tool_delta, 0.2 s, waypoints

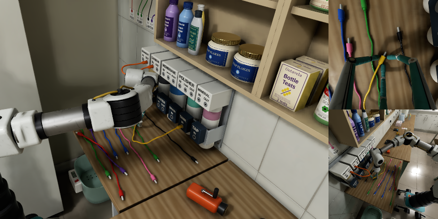R -77 766 1058, 4 96 27, 99 0 -14, 26, tips 0 -20 200, 17 10 200, -15 9 198. Base. Camera 780, 4 54 84, 100 -8 0

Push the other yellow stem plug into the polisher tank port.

R499499504500500500479t500511496i487492495m510494497 B500500500
